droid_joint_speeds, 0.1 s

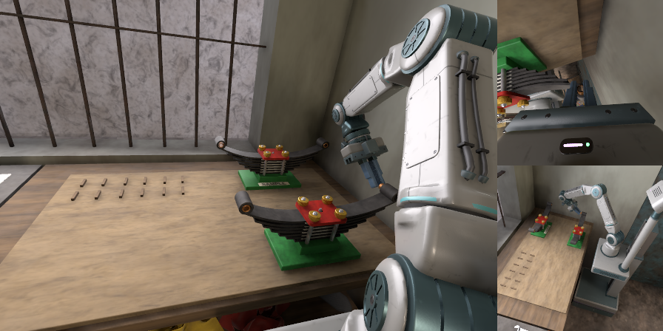R joints 33 39 14 88 -32 96 -4, 426 -270 169, -70 -18 -70, -1 -97 25, 12. Torso joints 495. Base. Camera -32 256 462, 86 -27 -44, -25 -96 11

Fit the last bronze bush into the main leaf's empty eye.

[0.02, -0.08, 0.00, 0.14, 0.01, -0.06, 0.01, 0.89, 0.000, 0.000, 0.000, 0.00]
